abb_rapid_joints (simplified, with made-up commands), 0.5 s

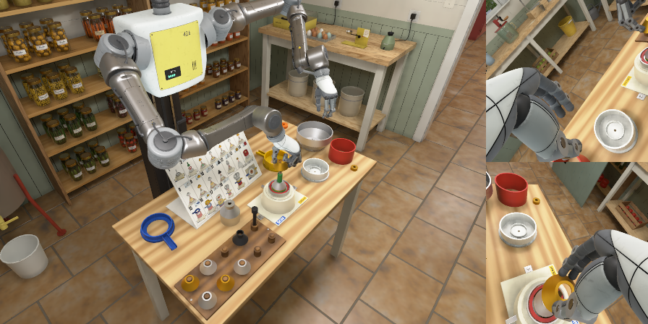R joints 57 23 -67 99 50 -69 46, 579 94 214, -25 0 -97, 74 65 -19, 39, tips 14 22 134, 26 74 136, 7 79 136, -11 45 65. L joints 49 95 -79 125 49 -26 43, 542 407 282, 0 0 -100, -91 41 0, 42, tips 14 -21 134, 26 -80 135, 7 -80 135, -11 -44 71. Torso joints 869. Base. Camera 1123 -688 971, -54 56 -63, 72 69 -1
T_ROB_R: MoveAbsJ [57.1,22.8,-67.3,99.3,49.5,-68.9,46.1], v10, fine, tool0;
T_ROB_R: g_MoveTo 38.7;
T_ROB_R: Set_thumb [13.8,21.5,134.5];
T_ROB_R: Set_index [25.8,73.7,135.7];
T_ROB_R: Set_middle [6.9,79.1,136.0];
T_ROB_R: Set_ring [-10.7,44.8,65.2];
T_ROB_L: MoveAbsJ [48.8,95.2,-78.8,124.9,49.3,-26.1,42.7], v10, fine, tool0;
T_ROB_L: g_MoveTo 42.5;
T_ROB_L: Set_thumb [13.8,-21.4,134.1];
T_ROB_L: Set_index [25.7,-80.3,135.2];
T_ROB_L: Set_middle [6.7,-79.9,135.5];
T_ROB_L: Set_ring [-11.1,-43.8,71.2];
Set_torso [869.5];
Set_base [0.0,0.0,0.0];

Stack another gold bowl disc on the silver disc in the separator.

T_ROB_R: MoveAbsJ [57.8,20.7,-68.8,95.0,51.1,-69.9,44.7], v50, fine, tool0;
T_ROB_R: g_MoveTo 23.8;
T_ROB_R: Set_thumb [12.8,27.5,133.5];
T_ROB_R: Set_index [25.8,72.7,135.7];
T_ROB_R: Set_middle [6.8,74.2,134.5];
T_ROB_R: Set_ring [-10.7,44.8,64.6];
T_ROB_L: g_MoveTo 42.7;
T_ROB_L: Set_thumb [13.8,-21.5,134.1];
T_ROB_L: Set_index [25.7,-80.0,135.1];
T_ROB_L: Set_middle [6.7,-80.0,135.5];
T_ROB_L: Set_ring [-11.1,-44.1,70.4];
Set_base [0.1,0.0,0.0];
